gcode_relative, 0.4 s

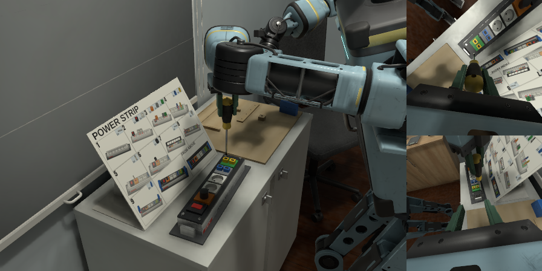R 359 -271 250, 21 76 -62, 96 -27 0, 46. L 430 -117 215, 1 1 -100, 92 40 1, 33. Base. Camera 270 922 753, 19 -84 -51, -98 -21 -2

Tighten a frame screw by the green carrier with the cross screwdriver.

T2 G91 G1 X0.0 Y0.0 Z4.0 A0.0 B0.1 C-0.5 S0.0
